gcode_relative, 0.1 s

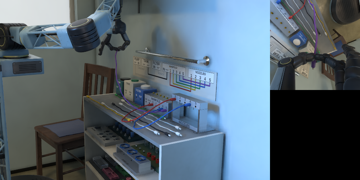R 601 -111 335, 16 17 -97, -78 62 -2, 0, tips 0 -11 157, 30 95 176, 0 6 159, -30 101 173. Camera -273 -1701 491, 52 83 -21, 85 -53 0

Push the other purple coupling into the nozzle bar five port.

G91 G1 X-2.3 Y-21.6 Z9.8 A1.0 B-0.5 C-2.6 S0.0
